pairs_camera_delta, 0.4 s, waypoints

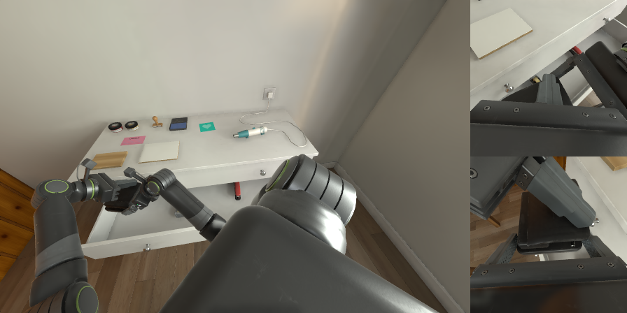R -393 165 613, -76 41 51, 10 -69 71, 105. L -398 101 608, 44 -1 90, 82 41 -39, 0. Camera 963, 0 -70 -71

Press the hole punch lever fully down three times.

R: position x=+0 y=-4 z=-3 rotation rx=+1.1 ry=-0.6 rz=+0.6 grip=-10 | L: position x=+1 y=+3 z=-1 rotation rx=-0.7 ry=-0.1 rz=+0.0
